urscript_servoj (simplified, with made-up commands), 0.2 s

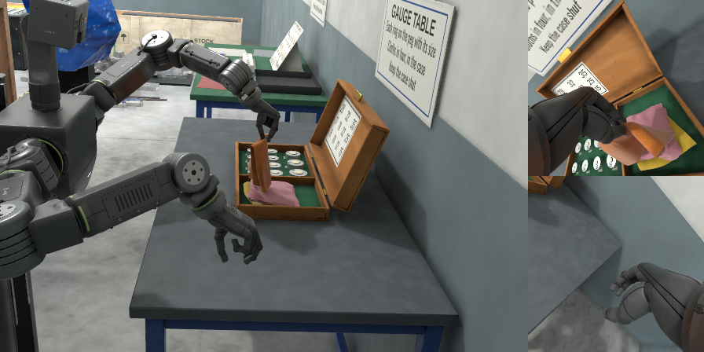R joints 113 80 -98 116 -100 69 -147, 491 -340 163, 1 0 -100, 100 10 1, 28, tips 13 19 104, 19 60 105, 5 59 106, -8 34 55, -18 33 50. L joints 132 46 -124 101 82 -68 72, 578 241 201, 1 0 -100, -95 -30 -1, 0, tips 11 -28 105, 20 -40 105, 5 -40 106, -9 -36 47, -18 -35 43. Torso joints 653. Base. Camera 466 -1231 703, 7 92 -39, 100 -5 7
right: servoj([1.9667, 1.3992, -1.7181, 2.0245, -1.7461, 1.2002, -2.5689])
right: rq_move(167)
right: set_thumb([0.013, 0.019, 0.104])
right: set_index([0.019, 0.060, 0.105])
right: set_middle([0.005, 0.059, 0.106])
right: set_ring([-0.008, 0.034, 0.055])
right: set_little([-0.018, 0.033, 0.050])
left: servoj([2.3053, 0.7956, -2.1694, 1.7613, 1.4265, -1.1887, 1.2524])
left: rq_move(255)
left: set_thumb([0.011, -0.028, 0.105])
left: set_index([0.020, -0.040, 0.105])
left: set_middle([0.005, -0.040, 0.106])
left: set_ring([-0.009, -0.036, 0.047])
left: set_little([-0.018, -0.035, 0.043])
set_torso([0.653])
set_base([0.000, 0.000, 0.0000])

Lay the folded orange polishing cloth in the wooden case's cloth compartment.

right: servoj([1.9661, 1.3984, -1.7185, 2.0233, -1.7467, 1.1995, -2.5692])
right: set_index([0.020, 0.060, 0.106])
right: set_little([-0.018, 0.033, 0.049])
left: servoj([2.2762, 0.7920, -2.1788, 1.7706, 1.4080, -1.1848, 1.2775])
left: set_thumb([0.017, -0.060, 0.089])
left: set_index([0.016, -0.027, 0.098])
left: set_middle([0.003, -0.025, 0.096])
left: set_ring([-0.009, -0.036, 0.046])
